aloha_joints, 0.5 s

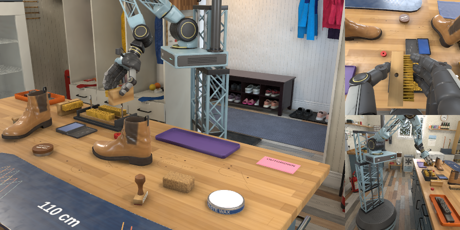R joints -7 47 57 125 60 -45 23, 514 520 168, 51 39 -77, 60 -80 0, 52, tips 0 -40 176, 30 28 178, 0 35 178, -30 36 178. Torso joints 634. Base. Camera 648 2029 530, -23 -92 -31, -97 25 -1
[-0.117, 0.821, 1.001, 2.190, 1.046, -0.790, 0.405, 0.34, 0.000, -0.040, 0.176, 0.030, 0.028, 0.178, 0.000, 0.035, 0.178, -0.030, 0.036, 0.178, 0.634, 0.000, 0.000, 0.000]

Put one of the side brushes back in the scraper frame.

[-0.125, 0.845, 0.988, 2.190, 1.015, -0.802, 0.424, 0.24, 0.000, -0.025, 0.173, 0.030, 0.017, 0.174, 0.000, 0.028, 0.176, -0.030, 0.027, 0.176, 0.634, 0.000, 0.000, 0.000]
